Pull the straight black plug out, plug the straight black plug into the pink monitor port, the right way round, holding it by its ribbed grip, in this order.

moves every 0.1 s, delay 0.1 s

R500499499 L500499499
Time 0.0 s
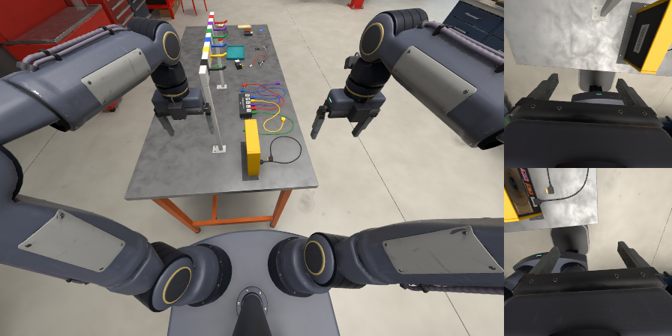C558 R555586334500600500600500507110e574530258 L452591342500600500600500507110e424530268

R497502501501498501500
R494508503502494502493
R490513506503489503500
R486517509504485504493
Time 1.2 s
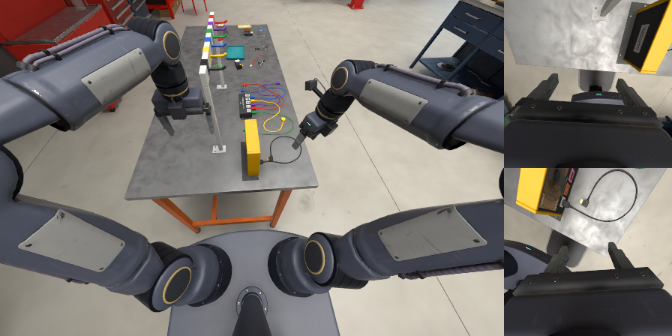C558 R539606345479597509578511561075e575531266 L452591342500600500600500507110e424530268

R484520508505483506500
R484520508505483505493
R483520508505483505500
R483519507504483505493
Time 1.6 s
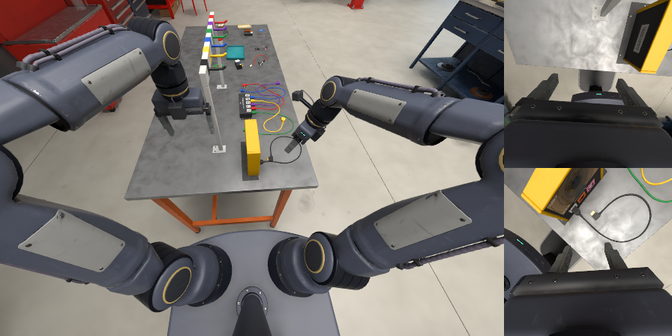C558 R532616349469595509558511581061e575532274 L452591341500600500600500507110e424530268

R484520506504483506500
R484521506505483506493
R483521506505483505500
R483520505505483505493
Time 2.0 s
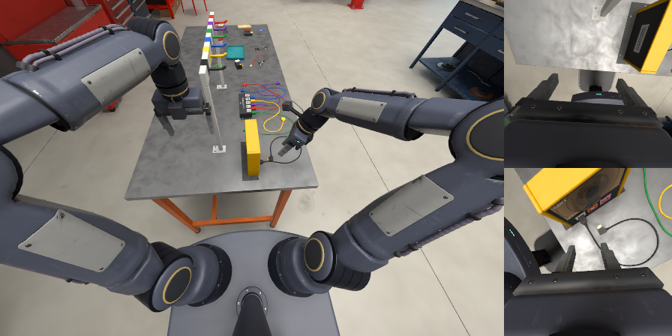C558 R524625352459591506534510593047e577536284 L452591341500600500600500507110e424530268

R484520504505483506500
R484521503505483506500
R485519502505485505500
R487517501504486504500
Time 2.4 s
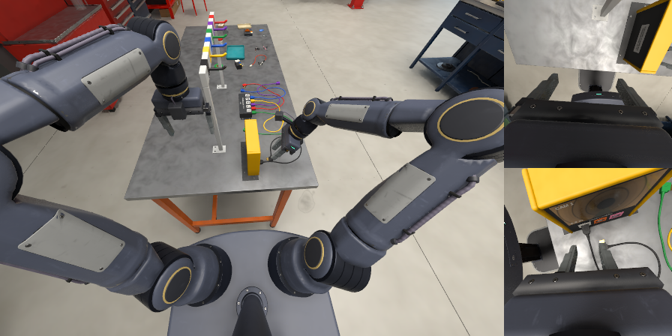C558 R517634354451587500508504600040e579541295 L452591341500600500600500507110e424530268

R490513500503489503500
R492510499502492503500
R495506499502495502500
hold
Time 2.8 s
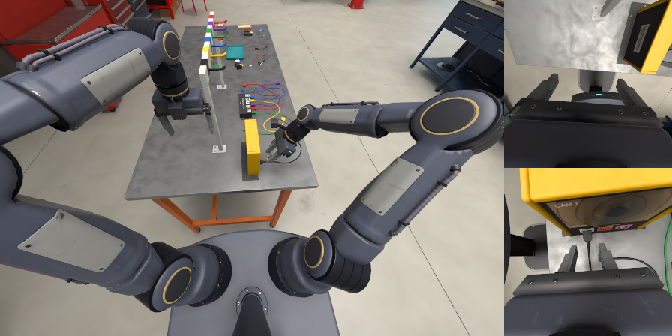C558 R513640355447585496493500600040e580547302 L452591341500600500600500507110e424530268

hold
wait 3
R500499498
hold
hold
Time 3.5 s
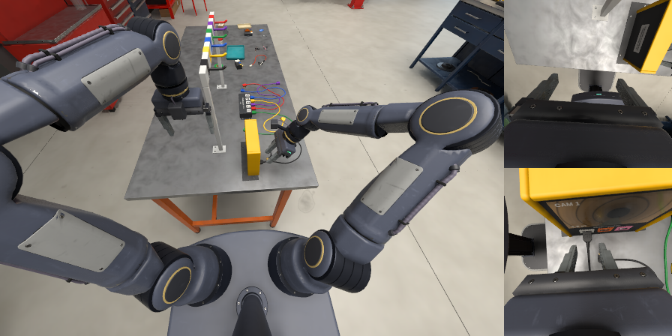C558 R513640355447585496492500600040e581547302 L452591341500600500600500507110e424530268

R499500499
R495505499
R490511498500500500497
R487516498
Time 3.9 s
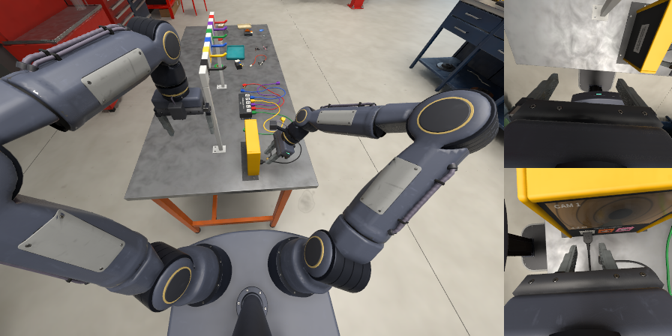C558 R512642354447585496492500600040e580548303 L452591341500600500600500507110e424530268

R486518498500501499500
R489515498
R492510498500500500497
R496505499
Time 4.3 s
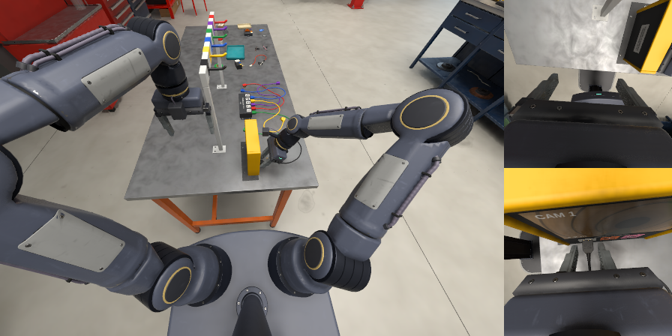C558 R506649354448585496493500600034e578551309 L452591341500600500600500507110e424530268

hold
hold
R500499499500500500466
hold
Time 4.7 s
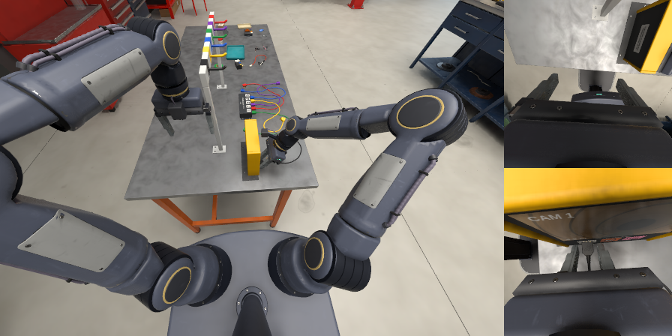C558 R506650354447585496493500600027e577552310 L452591341500600500600500507110e424530268

hold
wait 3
R503499499
R505499499
R509499500
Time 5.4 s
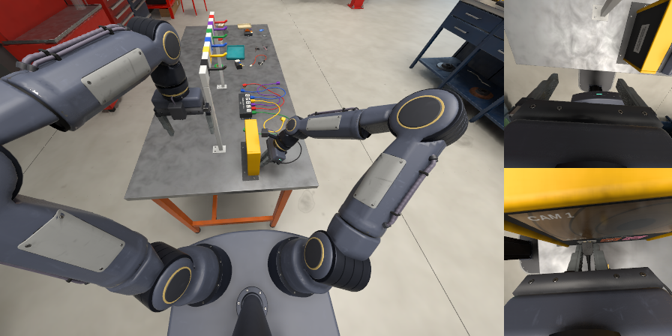C558 R506650354447585496493500600019e578552310 L452591341500600500600500507110e424530268

R513499500
R515499500
R515499501
R509499504 L500500499
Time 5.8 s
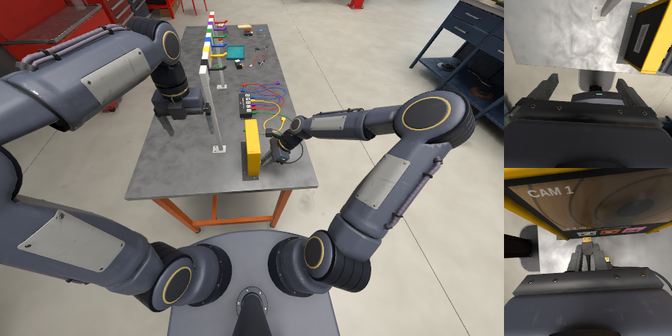C558 R510650354447585496493500600019e579552309 L452591341500600500600500507110e424530268

R505499508
R503500514
R501500520
R498499523
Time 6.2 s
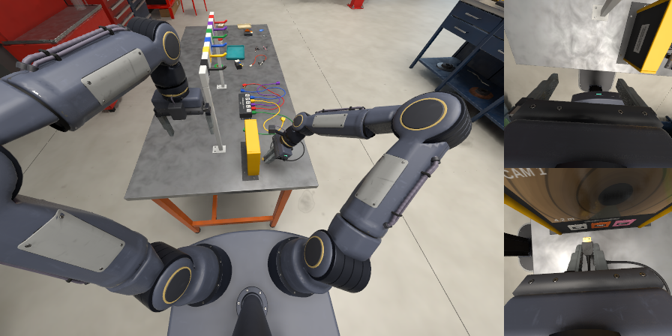C558 R512650359447585496493501600019e580553310 L452591341500600500600500507110e424530268

R496499525
R495500524
R494500521
R492499516
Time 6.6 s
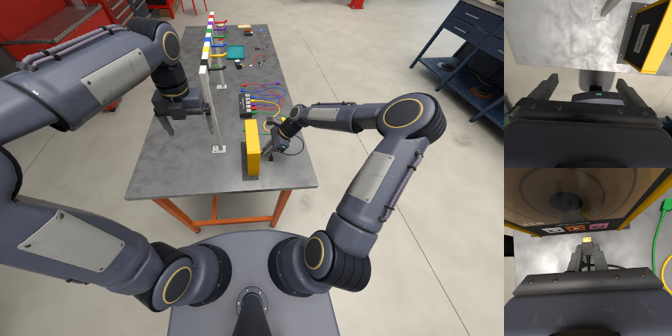C558 R511650370447585495492501600019e578558316 L452591341500600500600500507110e424530268

R492499510
R495499504
hold
hold
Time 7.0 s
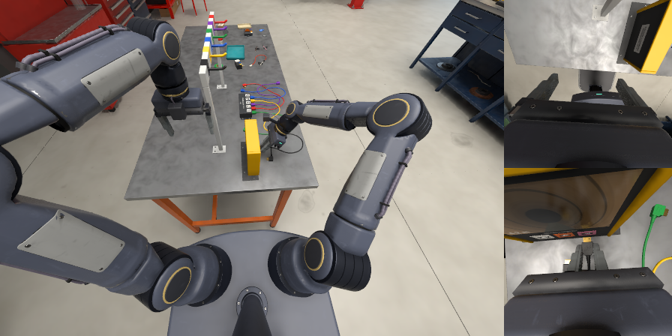C558 R508650374447585496493500600019e575560319 L452591341500600500600500507110e424530268

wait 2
R498499500
R497499500
R496499499500500499500
R496499499
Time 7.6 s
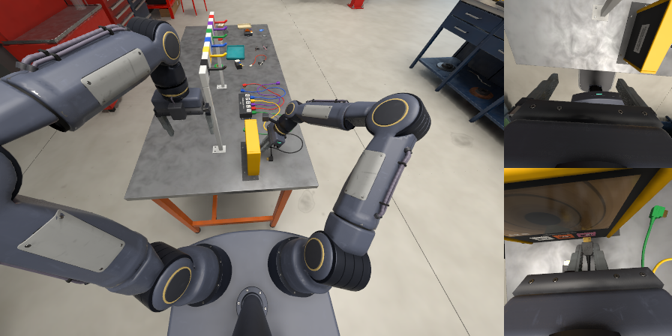C558 R507650374448585496493501600019e575560320 L452591341500600500600500507110e424530268

R495499499
R494499499
R492499498
R489499498
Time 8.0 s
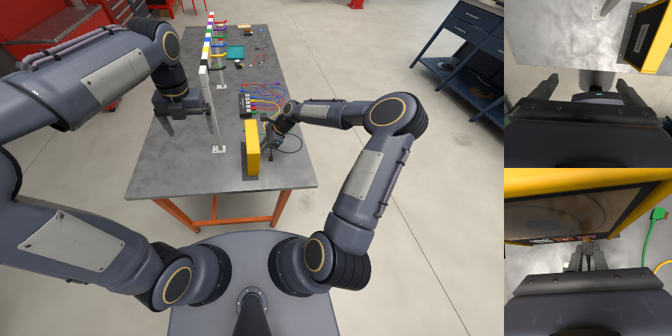C558 R506650374449586496493501600019e573560320 L452591341500600500600500507110e423530268

R488499499
R488499499
R488499499
R489499499
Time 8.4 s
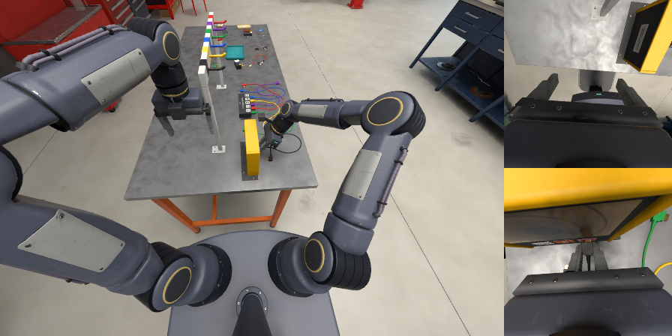C558 R504650374449586496493501600019e571560320 L451591341500600500600500507110e423530268

R494499499
R498499499
R500499499
R502499500
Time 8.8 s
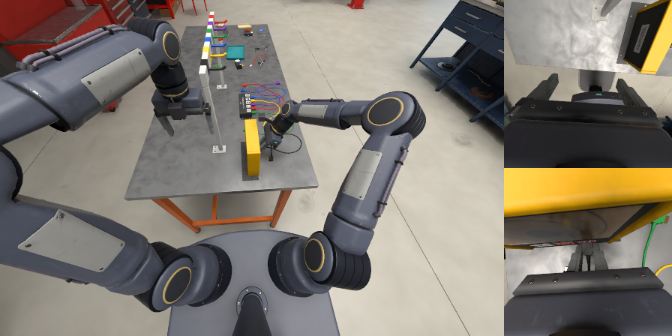C558 R504650374448586496493501600019e572560320 L452591341500600500600500507110e424530268

hold
R502499500
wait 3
R501499500
R500499500501500500521
hold
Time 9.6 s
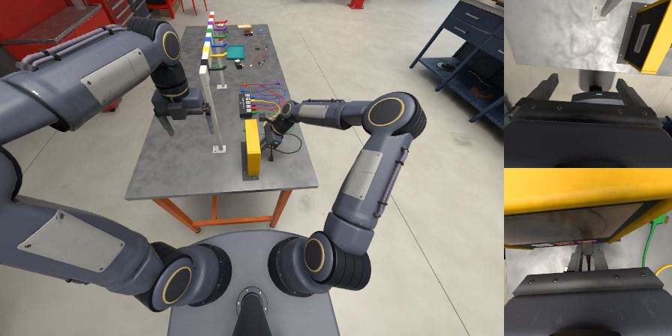C558 R504650374448585495493501600019e573560320 L452591341500600500600500507110e424530268

hold
R500499499
hold
hold
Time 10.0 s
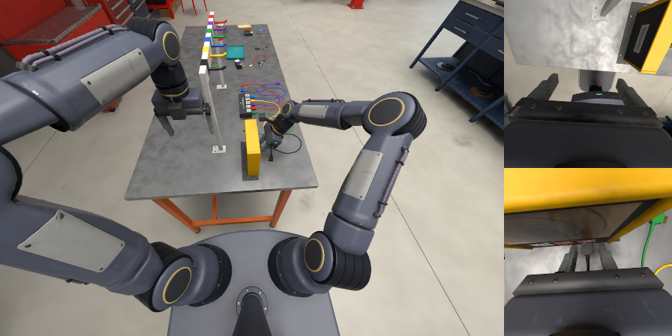C558 R504650374448585496492500600040e573560320 L452591341500600500600500507110e424530268

R501498499
R505491499
R511482499500500500520
R517472500
R520467501
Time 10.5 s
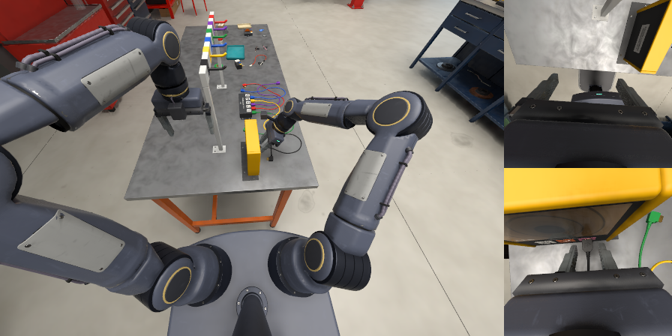C558 R507646374448585496493500600040e574558318 L452591341500600500600500507110e424530268

R519467500
R517472500
R512479500
R508485499
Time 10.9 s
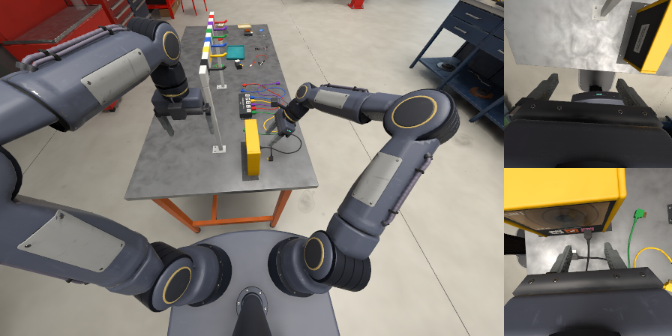C558 R515632375448585496493500600060e577553311 L452591341500600500600500507110e424530268

R505492499
hold
R500499499
hold
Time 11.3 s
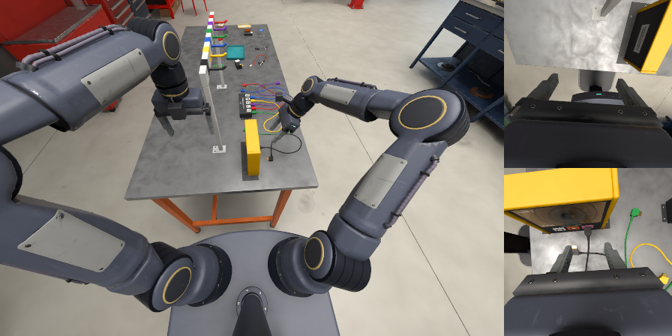C558 R518629375448585496493500600060e578552310 L452591341500600500600500507110e424530268

hold
hold
hold
hold
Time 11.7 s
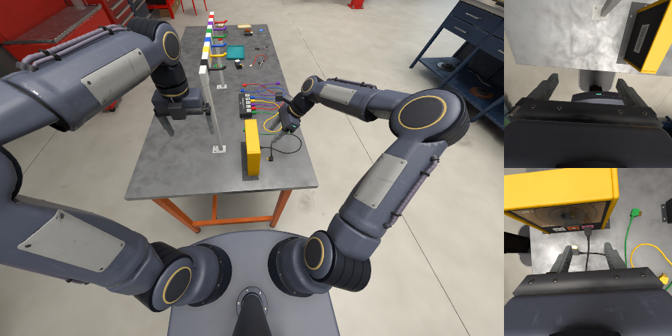C558 R517628375448585496492500600060e578552310 L452591341500600500600500507110e424530268

hold
hold
hold
hold
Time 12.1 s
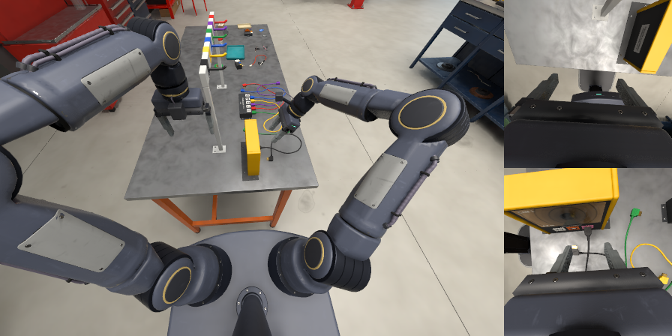C558 R517628375448585496492500600060e578552310 L452591341500600500600500507110e424530268

done
